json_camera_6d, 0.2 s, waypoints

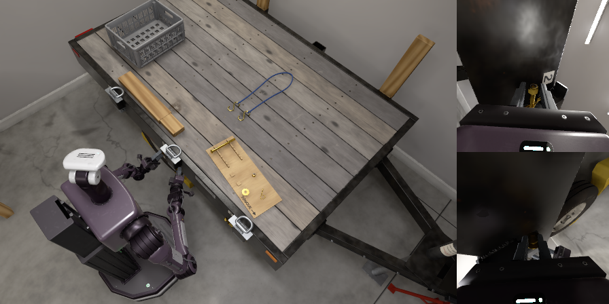R -282 106 1766, -4 -66 75, -38 70 60, 18. L -392 4 1825, 74 -62 -27, -38 -6 -92, 29. Base. Camera 2246, 4 -48 -88
{"right": {"position": [-0.282, 0.106, 1.766], "rotation": [0.924, 0.264, 0.277, -0.381, 0.703, 0.601], "gripper": 0.018}, "left": {"position": [-0.392, 0.004, 1.825], "rotation": [-0.556, -0.782, 0.280, -0.383, -0.058, -0.922], "gripper": 0.029}, "base": [0.000, 0.000, 0.000]}

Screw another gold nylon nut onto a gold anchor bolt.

{"right": {"position": [-0.282, 0.106, 1.767], "rotation": [0.949, 0.212, 0.232, -0.314, 0.665, 0.677], "gripper": 0.000}, "left": {"position": [-0.390, 0.004, 1.824], "rotation": [-0.542, -0.782, 0.307, -0.283, -0.175, -0.943], "gripper": 0.029}, "base": [0.000, 0.000, 0.000]}
